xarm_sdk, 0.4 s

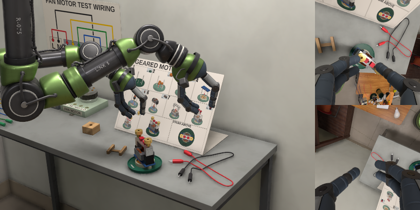R 463 -394 314, 31 -14 -94, -63 71 -31, 28, tips 0 -23 146, 12 22 146, -12 22 147. L 467 -65 184, 27 -21 -94, 36 -88 30, 28, tips 0 23 145, 12 -22 147, -12 -22 147. Base. Camera -393 -1325 855, 55 73 -39, 79 -61 -4
right.set_servo_cartesian([462.7, -394.3, 313.7, -161.5, 7.8, -135.8])
right.set_gripper_position(188)
right.move_thumb(0.0, -22.9, 145.5)
right.move_index(11.5, 21.9, 146.4)
right.move_middle(-11.5, 22.2, 146.6)
left.set_servo_cartesian([467.4, -65.1, 184.2, 162.2, -9.3, 25.4])
left.set_gripper_position(192)
left.move_thumb(0.0, 23.4, 145.1)
left.move_index(11.5, -21.9, 146.8)
left.move_middle(-11.5, -22.3, 146.6)
base.move(0.0, 0.0, 0.0)

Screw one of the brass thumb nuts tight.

right.set_servo_cartesian([468.4, -368.0, 297.6, -164.9, 10.8, -137.9])
right.set_gripper_position(560)
right.move_thumb(0.0, -54.3, 145.7)
right.move_index(11.5, 52.9, 146.6)
right.move_middle(-11.5, 53.2, 146.8)
left.set_servo_cartesian([467.2, -65.1, 184.3, 162.2, -9.3, 25.4])
left.set_gripper_position(193)
left.move_thumb(0.0, 23.5, 145.1)
left.move_index(11.5, -21.2, 146.7)
left.move_middle(-11.5, -22.4, 146.6)
base.move(0.2, 0.0, 0.0)
